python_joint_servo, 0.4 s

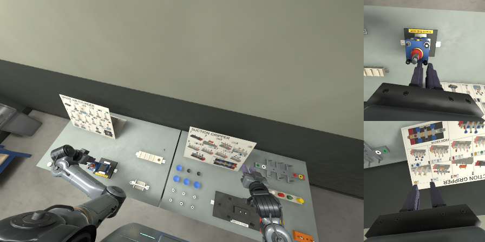R joints -38 12 12 136 -21 -51 27, 363 -300 314, 71 0 -71, 0 100 -1, 30. L joints 3 1 78 92 -36 -95 -51, 183 616 170, 0 0 -100, 14 99 0, 13. Torso joints 699. Base. Head 15 64. Camera 220 16 991, 42 11 -90, 26 -97 0
right.servo_j([-0.671, 0.210, 0.201, 2.378, -0.360, -0.891, 0.464])
right.gripper.move(0.030)
left.servo_j([0.057, 0.024, 1.364, 1.603, -0.620, -1.652, -0.888])
left.gripper.move(0.013)
torso.move(0.699)
base.move(0.000, 0.000, 0.000)
head.move(0.262, 1.117)

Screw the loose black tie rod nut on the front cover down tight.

left.servo_j([0.026, 0.022, 1.276, 1.614, -0.208, -1.641, -0.325])
head.move(0.264, 1.117)
